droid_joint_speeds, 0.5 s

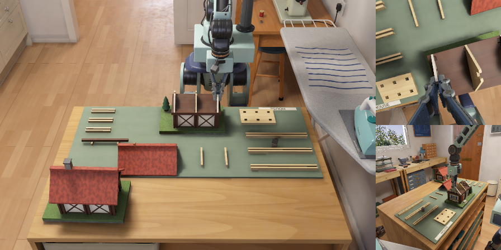R joints 2 13 1 126 -1 40 -1, 405 -9 150, 2 -1 -100, 1 -100 1, 4. Torso joints 435. Base. Camera 1638 -92 1069, -75 -2 -66, -2 100 0

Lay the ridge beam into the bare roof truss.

[0.00, 0.00, 0.00, -0.01, 0.00, 0.01, 0.00, 0.83, 0.000, 0.000, 0.000, 0.000]
